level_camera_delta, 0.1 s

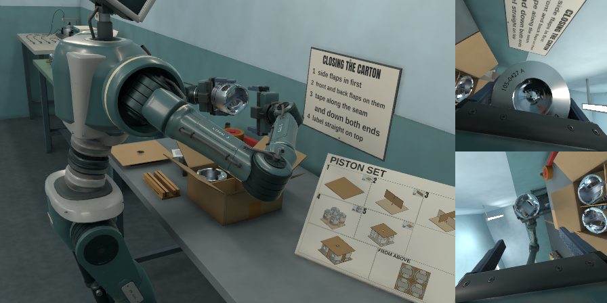R 93 376 1338, -39 17 90, 5 98 -17, 110. L 37 408 1587, 93 -7 -36, -7 -100 4, 104. Base. Camera 733, 2 36 93, 100 -5 0

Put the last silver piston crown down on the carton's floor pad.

R500500499 L522487458505506483490 B500500500
